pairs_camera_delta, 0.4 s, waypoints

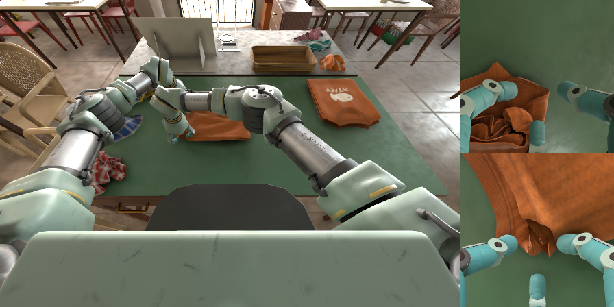R -222 -84 679, -15 29 94, 46 86 -20, 46, tips 0 -31 147, 27 15 147, -27 16 147. L -235 -271 792, 10 13 99, -54 -83 16, 46, tips 0 31 147, 27 -16 147, -27 -16 147. Base. Head 0 58. Camera 1371, 0 -53 -85

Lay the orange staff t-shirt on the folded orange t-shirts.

R: position x=-2 y=-3 z=-2 rotation rx=-0.1 ry=-1.6 rz=+1.0 grip=+1 thumb thumb_x=+0 thumb_y=+0 thumb_z=+0 index index_x=+1 index_y=+1 index_z=+0 middle middle_x=-1 middle_y=+0 middle_z=+0 | L: position x=-6 y=-2 z=-2 rotation rx=-0.1 ry=-0.9 rz=+0.5 grip=+1 thumb thumb_x=+0 thumb_y=+1 thumb_z=+0 index index_x=+0 index_y=+0 index_z=+0 middle middle_x=+0 middle_y=+0 middle_z=+0 | base forward=+0 left=+0 turn_left=+0.0 | head pan=-0.2 tilt=-0.1
